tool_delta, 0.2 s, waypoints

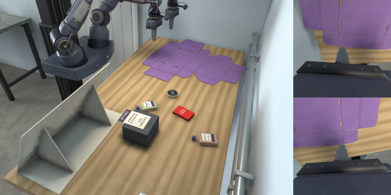R 46 541 1261, 0 100 0, -54 0 -84, 0. L 167 541 1447, 0 100 0, -55 0 -84, 0. Base. Camera 1459, 0 62 78, 100 0 0

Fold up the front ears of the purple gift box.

R499499510500499499501 L499499510500501499501 B500500500
